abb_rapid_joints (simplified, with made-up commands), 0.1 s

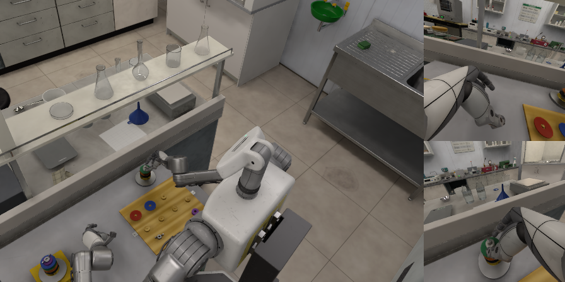R joints 16 28 -48 101 -15 -64 123, 635 -139 100, 45 47 -76, 69 -72 -4, 16, tips 15 28 134, 16 73 136, 7 47 80, -10 43 71. L joints 5 58 -33 108 -148 24 -98, 520 232 98, 22 -68 -70, -95 -31 0, 45, tips 12 -9 134, 16 -93 136, 7 -47 81, -11 -43 72. Torso joints 895. Camera -155 612 1523, 35 -58 -74, -77 -63 13
T_ROB_R: MoveAbsJ [16.3,27.6,-47.5,101.3,-15.3,-64.4,123.3], v10, fine, tool0;
T_ROB_R: g_MoveTo 15.5;
T_ROB_R: Set_thumb [14.8,28.2,134.5];
T_ROB_R: Set_index [16.1,73.1,135.5];
T_ROB_R: Set_middle [7.0,46.7,80.2];
T_ROB_R: Set_ring [-10.5,43.3,71.2];
T_ROB_L: MoveAbsJ [5.4,58.1,-32.7,107.6,-147.9,23.7,-98.4], v10, fine, tool0;
T_ROB_L: g_MoveTo 44.6;
T_ROB_L: Set_thumb [11.7,-9.0,134.3];
T_ROB_L: Set_index [16.3,-92.8,135.7];
T_ROB_L: Set_middle [6.7,-46.9,80.7];
T_ROB_L: Set_ring [-10.6,-43.4,71.8];
Set_torso [895.2];

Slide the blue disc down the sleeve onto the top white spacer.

T_ROB_R: MoveAbsJ [14.1,29.9,-46.6,108.5,-14.5,-68.0,121.5], v300, fine, tool0;
T_ROB_R: g_MoveTo 22.8;
T_ROB_R: Set_thumb [13.8,22.1,134.5];
T_ROB_R: Set_index [16.1,79.2,135.6];
T_ROB_R: Set_middle [6.9,46.8,80.5];
T_ROB_R: Set_ring [-10.5,43.3,71.3];
T_ROB_L: MoveAbsJ [5.3,58.1,-32.7,107.7,-148.0,23.7,-98.4], v10, fine, tool0;
T_ROB_L: g_MoveTo 44.4;
T_ROB_L: Set_thumb [11.6,-9.3,134.3];
T_ROB_L: Set_middle [6.7,-46.9,81.1];
T_ROB_L: Set_ring [-10.8,-43.4,72.1];
